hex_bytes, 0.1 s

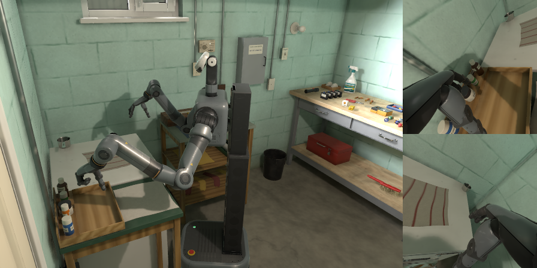R -393 695 1819, 0 100 0, -100 0 6, 96, tips 17 -13 122, 29 106 123, 6 107 125, -18 107 121. L -460 727 1059, -1 100 0, 98 1 -20, 70, tips 16 12 122, 29 -105 124, 6 -44 75, -13 -40 67. Base. Camera 886, 1 41 91, 100 -1 0

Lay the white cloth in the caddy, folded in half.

80080080080080080000080080080080080080080074D80080D79A80D800800800800800800447800800800800800800800800800800800800800800800
